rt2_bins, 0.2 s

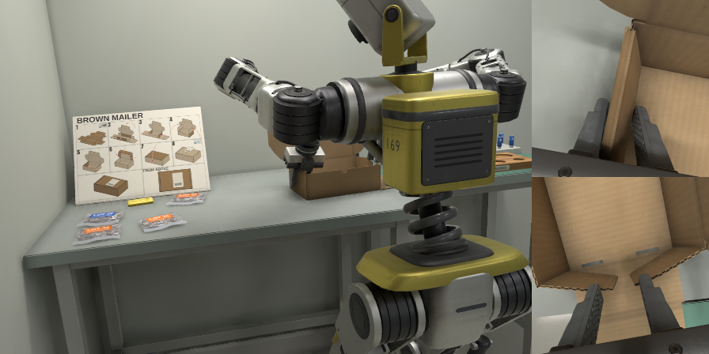R 516 -175 84, 0 21 -98, 100 1 0, 38. L 529 74 30, 42 10 -90, 1 -99 -10, 27. Base. Camera -792 494 386, 95 -23 -23, -25 -97 -7

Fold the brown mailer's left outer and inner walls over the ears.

0 128 128 128 128 128 128 166 128 128 128 127 129 128 200 128 128 128
